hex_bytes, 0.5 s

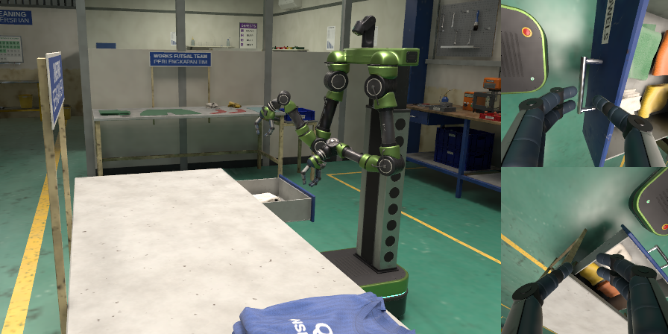R 76 453 2711, -23 97 -8, 91 19 -37, 34, tips 0 -26 146, 12 26 146, -12 25 147. L 316 671 2444, -31 95 -10, -90 -32 -31, 23, tips 0 21 145, 12 -19 146, -12 -20 147. Base. Camera 1441, 0 23 97, 100 -1 0

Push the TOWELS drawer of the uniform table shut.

800800800800800800BAD80080080080080080080080080079D7D3A6972B80D800D14800800800800800800800800800800800800
